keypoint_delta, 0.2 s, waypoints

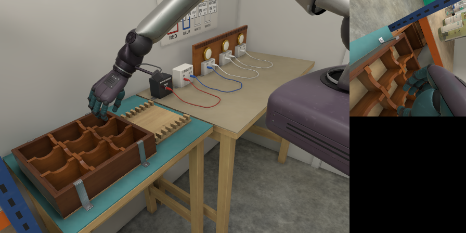R -227 372 664, -30 90 32, -58 9 -81, 30, tips 15 24 124, 21 69 125, 4 69 126, -13 69 121, -28 71 109. Camera 549, -3 51 86, 100 6 0

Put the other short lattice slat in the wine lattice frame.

done
